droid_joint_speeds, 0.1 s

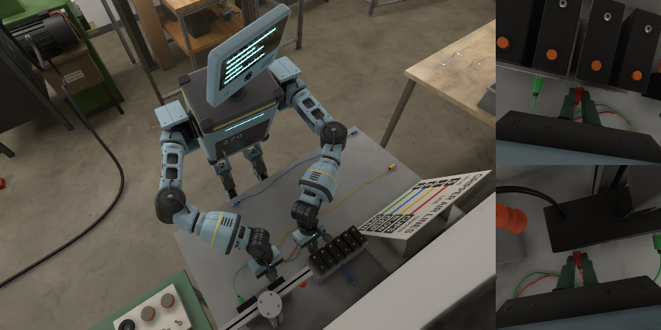R joints 115 27 -109 77 -97 60 -131, 647 -170 58, 33 3 -94, 10 -100 0, 14. L joints 109 5 -100 64 74 -72 69, 632 16 57, 32 3 -95, 9 -100 0, 14. Torso joints 450. Base. Camera 880 -269 1119, -55 19 -81, 45 89 -10

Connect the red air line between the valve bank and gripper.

[0.01, 0.01, 0.00, 0.01, 0.00, 0.00, 0.00, 0.77, 0.01, 0.00, 0.00, 0.01, 0.00, -0.01, 0.01, 0.77, 0.000, 0.000, 0.000, 0.00]
